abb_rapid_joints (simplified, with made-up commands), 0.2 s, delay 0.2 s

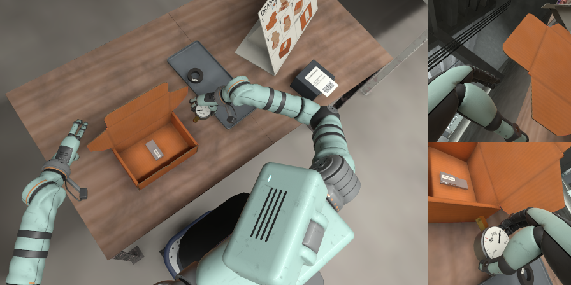R joints 30 50 -30 112 75 -78 29, 469 -194 109, 0 -1 -100, 78 63 -1, 50, tips 13 9 105, 18 72 105, 3 72 105. L joints 41 70 -37 109 91 -27 -7, 540 196 252, 43 -34 -84, -53 65 -54, 81, tips 12 10 103, 18 -89 104, 4 -89 106. Torso joints 291. Base. Camera 116 181 1179, 21 -29 -93, -60 -79 12
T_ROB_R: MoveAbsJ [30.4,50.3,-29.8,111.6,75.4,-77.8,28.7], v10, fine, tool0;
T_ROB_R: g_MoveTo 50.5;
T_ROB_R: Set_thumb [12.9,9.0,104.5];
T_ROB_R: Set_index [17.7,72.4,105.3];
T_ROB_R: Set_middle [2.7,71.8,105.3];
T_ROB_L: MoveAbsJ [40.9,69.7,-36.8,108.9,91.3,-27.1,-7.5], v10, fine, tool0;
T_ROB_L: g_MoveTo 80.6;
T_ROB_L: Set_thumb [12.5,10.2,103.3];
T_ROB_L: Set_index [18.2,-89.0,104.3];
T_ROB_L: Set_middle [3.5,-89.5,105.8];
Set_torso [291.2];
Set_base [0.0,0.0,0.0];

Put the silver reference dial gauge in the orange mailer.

T_ROB_R: MoveAbsJ [37.8,37.3,-38.5,114.1,62.9,-90.5,53.6], v300, fine, tool0;
T_ROB_R: g_MoveTo 35.7;
T_ROB_R: Set_thumb [14.9,34.5,100.0];
T_ROB_R: Set_index [17.0,57.5,104.2];
T_ROB_R: Set_middle [3.3,61.3,103.6];
T_ROB_L: MoveAbsJ [40.9,69.8,-36.8,109.0,91.4,-27.1,-7.4], v10, fine, tool0;
T_ROB_L: Set_thumb [12.5,10.4,103.6];
T_ROB_L: Set_index [18.3,-89.2,104.3];
T_ROB_L: Set_middle [3.5,-89.7,105.8];
